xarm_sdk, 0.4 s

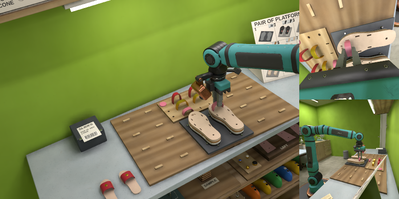R 642 -27 917, 0 1 -100, -94 34 0, 17. Camera 15 870 1746, 62 -53 -58, -71 -69 -13
arm.set_servo_cartesian([642.4, -26.8, 917.4, 179.9, 0.3, -110.1])
arm.set_gripper_position(132)

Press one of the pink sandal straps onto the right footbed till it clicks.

arm.set_servo_cartesian([642.2, -27.2, 900.5, 179.9, 0.3, -110.1])
arm.set_gripper_position(0)
